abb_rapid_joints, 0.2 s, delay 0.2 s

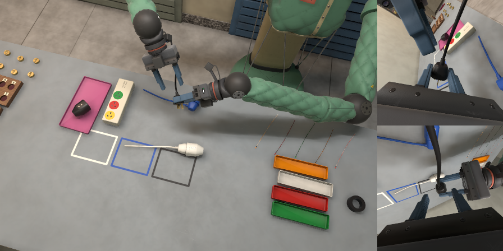R joints 81 88 -66 113 -73 64 18, 688 -520 229, 48 44 -76, -22 90 39, 56. L joints 72 -4 -69 87 -122 44 -59, 722 -488 184, 22 -89 -39, -42 27 -86, 36. Torso joints 557. Camera 1228 -396 1112, -41 -4 -91, -17 98 3
T_ROB_R: MoveAbsJ [81.1,87.8,-66.3,112.9,-72.6,64.5,17.6], vmax, fine, tool0;
T_ROB_R: g_MoveTo 56.3;
T_ROB_L: MoveAbsJ [71.7,-3.9,-68.8,87.5,-121.8,43.9,-59.1], vmax, fine, tool0;
T_ROB_L: g_MoveTo 36.4;
Set_torso [557.5];

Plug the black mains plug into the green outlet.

T_ROB_R: MoveAbsJ [78.5,85.0,-67.7,112.7,-75.6,61.0,18.7], vmax, fine, tool0;
T_ROB_L: g_MoveTo 26.9;
